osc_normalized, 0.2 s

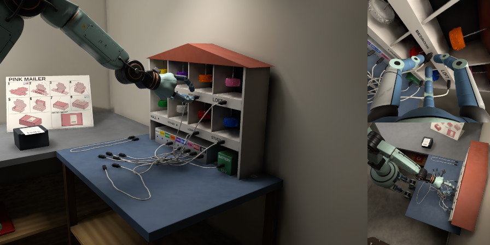R 693 -52 268, 93 -2 -36, 16 -87 46, 23, tips 0 -19 147, 17 10 147, -17 9 146. Base. Camera -17 -975 454, 58 78 -24, 80 -59 1

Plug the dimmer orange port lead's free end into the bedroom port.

[0.022, 0.008, -0.015, 0.000, -0.066, -0.070, 0.67, 0.000, 0.000, 0.000, 0.000, 0.000, 0.000, 0.000, 0.000, 0.000, 0.000, 0.000, 0.000]
